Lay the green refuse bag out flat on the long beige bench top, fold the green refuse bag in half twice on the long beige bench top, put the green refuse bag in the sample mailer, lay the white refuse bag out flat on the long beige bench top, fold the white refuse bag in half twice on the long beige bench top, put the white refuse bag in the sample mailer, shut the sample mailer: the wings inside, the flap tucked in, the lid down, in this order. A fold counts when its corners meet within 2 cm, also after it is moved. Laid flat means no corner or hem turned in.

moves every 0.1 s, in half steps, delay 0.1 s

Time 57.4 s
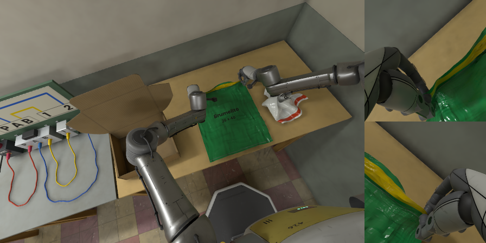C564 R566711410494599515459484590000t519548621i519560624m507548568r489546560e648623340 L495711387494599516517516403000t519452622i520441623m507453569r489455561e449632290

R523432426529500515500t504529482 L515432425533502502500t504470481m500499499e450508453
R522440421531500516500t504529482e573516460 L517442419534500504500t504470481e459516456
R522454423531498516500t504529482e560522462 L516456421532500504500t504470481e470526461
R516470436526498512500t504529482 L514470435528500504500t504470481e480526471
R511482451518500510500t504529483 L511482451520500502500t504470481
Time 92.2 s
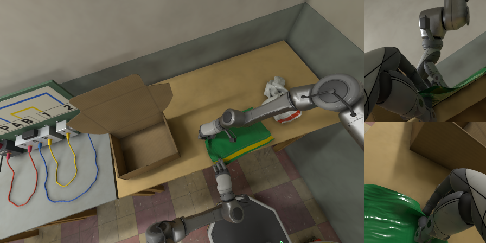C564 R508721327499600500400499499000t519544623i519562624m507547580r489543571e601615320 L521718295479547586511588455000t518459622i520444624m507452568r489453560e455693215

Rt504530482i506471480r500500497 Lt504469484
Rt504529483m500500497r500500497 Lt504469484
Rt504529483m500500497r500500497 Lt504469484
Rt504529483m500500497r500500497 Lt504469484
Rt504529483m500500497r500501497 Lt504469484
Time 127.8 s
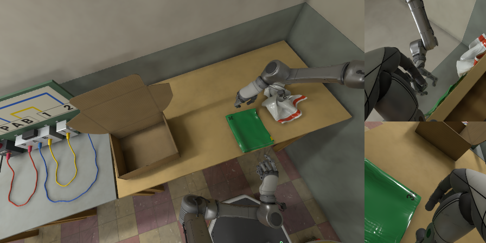C564 R559704366499600499404499474020t516526622i517576623m507547580r489544572e633609321 L573717292489548587476584451042t512489630i516409632m507453580r489457572e487697240

hold
R491514510t500498500i500502500 L490494491501500490500
R483530522t499494500i499505500 L483490482502500482500
R478542522t498491502i499508502 L474490475502500473500
R482546517t498490505i499510505 L472492474503500470500
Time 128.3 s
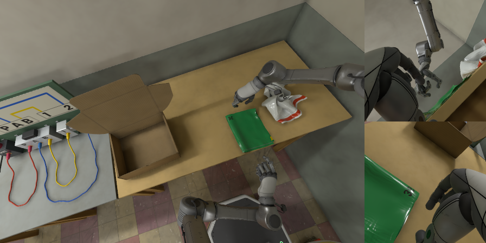C564 R557708369499600499404499473025t515522622i517580624m507547580r489544572e629613322 L571715290493548587484586451042t512489630i516409632m507453580r489457572e485697238

R492544506t497489508i500508507 L475506486504500474500
R499536496t497488508i500506508 L482518498504500482500
R505524485t498494505i500505506 L488522505e494498498
R506514475 L494518506501500498500e499498504
R508502469 Le501498504
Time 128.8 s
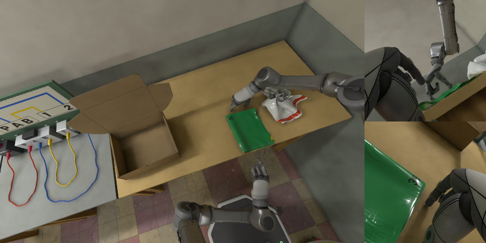C564 R556718369499600500404499474047t511507633i516593634m507547580r489544572e625623322 L566718289501547588499588453042t512489630i516409632m507453580r489457572e480698233

R512502462
R513502460t500502500
R513502460t500502500
R511494466499504502500t501502500i501500500
R509482471499510502500
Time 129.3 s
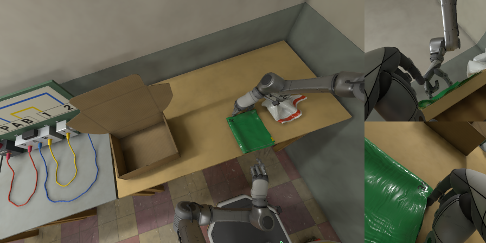C564 R558718360499600500403499474046t512508633i516593635m507547580r489544572e632618322 L566719289501547588499588453042t512489630i516409632m507453580r489457572e480698234

R505458483498518506500
R506442487499526510500t500501498i500499498
R514448477502530513500t500506500i500493500m500500499r500500499
R520464462505532518500t501521498i501479498m500500497r500500497
R528482446508530521500t503532493i503468493m500500496r500500497
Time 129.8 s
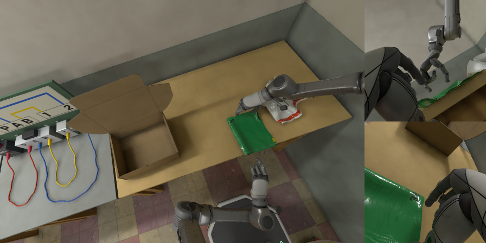C564 R560708356493600501401493492042t512511632i516591634m507547580r489544572e646610319 L566719289501547588499588453042t512489630i516409632m507453580r489457572e480698234

R533494435511530525500t499496500i500506500m500500501r500500501
R534498431511530525500t498495500i500507501m500500501r500500499
R536500432511530525500t498489498i499507493m500500502r500500502
R534500431511528525500t500500492i499500490m500500501
R534502431511528525500t500495493i499506494
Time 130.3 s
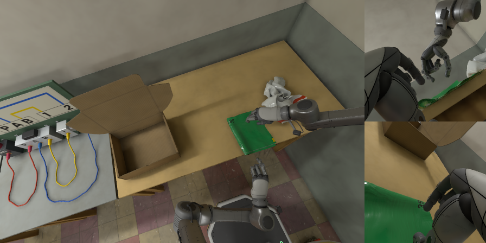C564 R569706339473595516407470520024t514522629i517577627m507547579r489544570e678626304 L566719289501547588499588453042t512489630i516409632m507453580r489457572e480698234

R534502433511530525500t499492500i499510503m500500501
R534502433511530525500t498490506i500510508
R533502431513530525500i500507506
R531504428513530525500i500503503e533622349
R533504431511530525500e518616338 L499500497
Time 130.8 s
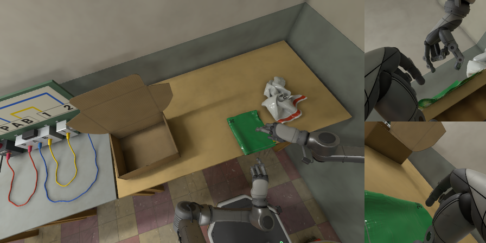C564 R578705322460585535424448539041t513512630i516591632m507547580r489544571e697657273 L566719289501547588499588453042t512489630i516409632m507453580r489457572e480698234

R531504430511530525500t500499500e500614322
R531504430511530525500e478612300
R530504432513530525500t500499500e450604281
R526508445512526521500e423590287
R518514457510520516500
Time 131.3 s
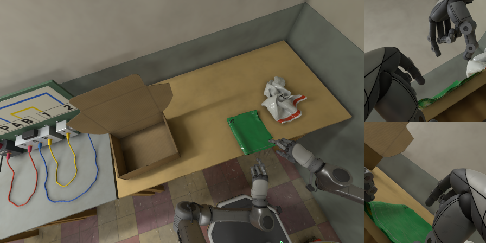C564 R586704306455571554450429550042t512511630i516591632m507547580r489544571e696685225 L566719289501547588499588453042t512489630i516409632m507453580r489457572e480698234

R513516464508514515500
R512524470508510513500
R512534476511508512500
R508540482513506512500e318516411
R507540485515504513500e366504451
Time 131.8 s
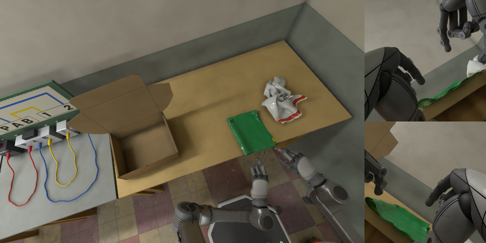C564 R590710298453559565464419547042t512511630i516591632m507547580r489544571e652701176 L566719289501547588499588453042t512489630i516409632m507453580r489457572e480698234

R506544489515502513500e408502479
R503544490515502511500e440504496
R502528494510500507500
hold
hold
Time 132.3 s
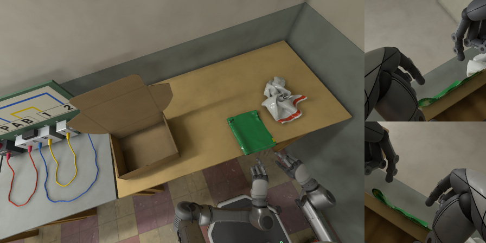C564 R591719297449546572473411538042t512511630i516591632m507547580r489544571e629702170 L566719289501547588499588453042t512489630i516409632m507453580r489457572e480698234

R494502519e513510519 L498502520
R487506542e525520541 L494506544
R479512565e534530565 L491512568
R479516573e521532574 L490516579
R482520564e501526563 L491518567
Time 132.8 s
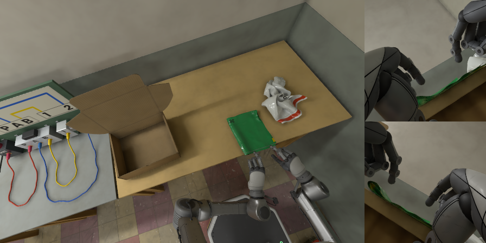C564 R588721307448547572473411538042t512511630i516591632m507547580r489544571e634706179 L564721300501547588499588453042t512489630i516409632m507453580r489457572e480696237

R488520544e489518547 L492520546
R493520523e488510525 L495522523
R496520507e490506512 L498520508
R498514499 L500514500
R501510498 L498508499
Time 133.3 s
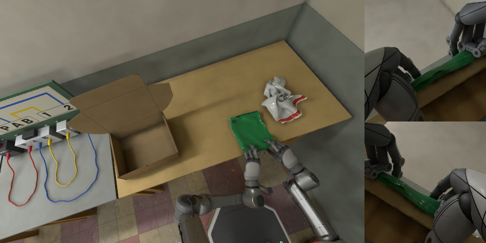C564 R586727316449546572473411538042t512511630i516591632m507547580r489544571e632710189 L563727309501546589499589454042t512489630i516409632m507453580r489457572e482695241

R501506496 L501506496m499500501
R502504492 L502504492
R505500485 L502502486m500501501r501500500
R506498481 L504500482
R504498480 L506498481i500502500
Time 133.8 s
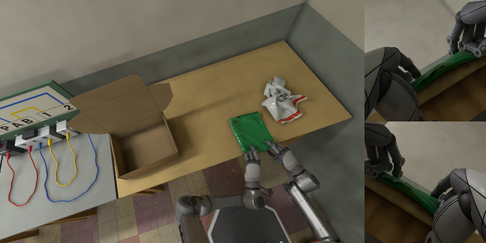C564 R586728313449547572473412538043t512511630i516592632m507547580r489544571e632710188 L564728307501547588499588453042t512489630i516408632m506453581r489457572e482696240

R503498484i500499500 L505496485
R504494489 L503494490i500501500
R502486492 L502488494
R500474494 L502474494
R500464494 L500464494e491490510
